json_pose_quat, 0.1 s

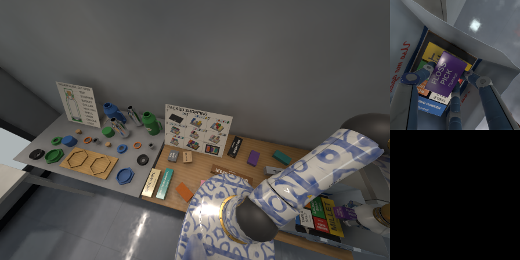R 177 -481 170, 0 -20 -98, -100 0 0, 38, tips 0 -50 152, 13 8 149, -13 9 150. Base. Camera 9 169 848, 55 14 -83, 26 -97 0
{"arm": {"position": [0.177, -0.481, 0.170], "rotation": [0.073, 0.704, -0.702, 0.072], "gripper": 0.038, "thumb": [0.000, -0.050, 0.152], "index": [0.013, 0.008, 0.149], "middle": [-0.013, 0.009, 0.150]}, "base": [0.000, 0.000, 0.000]}

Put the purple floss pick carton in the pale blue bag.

{"arm": {"position": [0.175, -0.481, 0.167], "gripper": 0.023, "thumb": [0.000, -0.042, 0.152], "index": [0.010, 0.004, 0.148], "middle": [-0.010, 0.004, 0.148]}}
